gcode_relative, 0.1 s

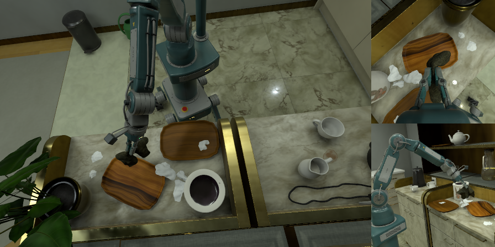R 472 -377 185, 29 -54 -79, -88 -48 1, 6. Base. Camera 734 -227 802, -40 10 -91, 40 91 -8

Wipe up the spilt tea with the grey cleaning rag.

G91 G1 X0.0 Y0.0 Z0.0 A0.0 B0.0 C0.0 S7.3
